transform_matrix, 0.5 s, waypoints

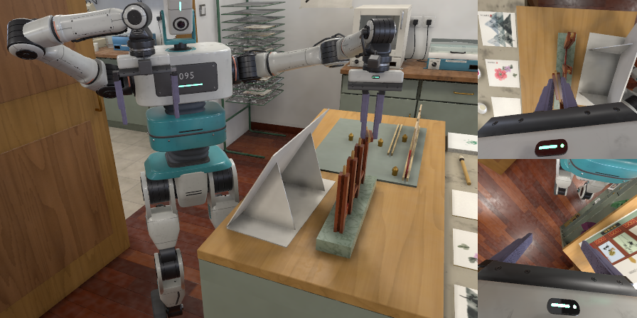R 346 -135 328, 0 0 -100, 0 100 0, 128. L 556 413 276, 9 -5 -99, -51 -86 0, 19. Base. Camera 1392 -183 663, -87 24 -42, 28 96 -3
right matrix: -1.000 0.000 0.001 0.346 0.000 1.000 0.001 -0.135 -0.001 0.001 -1.000 0.328; gripper: 0.128
left matrix: 0.855 -0.511 0.094 0.556 -0.508 -0.860 -0.052 0.413 0.108 -0.003 -0.994 0.276; gripper: 0.019
base: 0.000 0.000 0.000

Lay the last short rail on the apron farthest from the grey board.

right matrix: -1.000 0.000 0.001 0.346 0.000 1.000 0.002 -0.135 -0.001 0.002 -1.000 0.328
left matrix: 0.733 -0.673 0.099 0.595 -0.667 -0.740 -0.088 0.333 0.133 -0.001 -0.991 0.281; gripper: 0.000
base: 0.000 0.000 -0.001
